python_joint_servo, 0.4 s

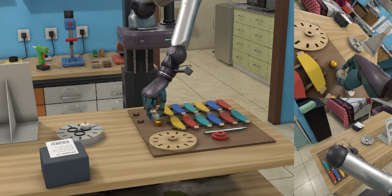R joints -31 67 -35 99 -20 16 104, 552 -67 33, 0 0 -100, 39 -92 0, 12, tips 15 28 124, 15 67 125, 7 44 70, -10 40 62, -21 40 56. Torso joints 830. Base. Camera 1966 -395 561, -93 20 -30, 21 98 -3
arm.servo_j([-0.544, 1.166, -0.606, 1.721, -0.357, 0.273, 1.812])
arm.gripper.move(0.012)
arm.move_thumb(0.015, 0.028, 0.124)
arm.move_index(0.015, 0.067, 0.125)
arm.move_middle(0.007, 0.044, 0.070)
arm.move_ring(-0.010, 0.040, 0.062)
arm.move_little(-0.021, 0.040, 0.056)
torso.move(0.830)
base.move(0.000, 0.000, 0.000)

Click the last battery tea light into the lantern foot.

arm.servo_j([-0.339, 1.079, -0.582, 1.669, -0.399, 0.280, 1.653])
arm.gripper.move(0.000)
arm.move_thumb(0.016, 0.044, 0.119)
arm.move_index(0.017, 0.051, 0.120)
arm.move_middle(0.007, 0.044, 0.065)
arm.move_ring(-0.010, 0.041, 0.058)
arm.move_little(-0.021, 0.041, 0.054)
